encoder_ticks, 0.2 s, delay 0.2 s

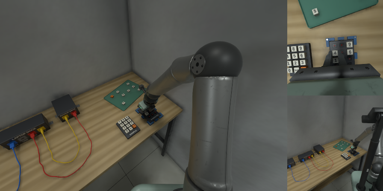R joints 5 31 22 117 -10 17 -18, 530 148 39, 24 20 -95, 64 -77 0, 18. Torso joints 468. Base. Head 0 45. Camera 12 150 682, 71 0 -70, 1 -100 0
2105,2406,2300,3381,1931,2244,1842,18,468,0,0,2048,2052,2559

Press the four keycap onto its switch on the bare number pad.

2101,2417,2295,3379,1927,2236,1843,0,467,0,0,2048,2054,2557
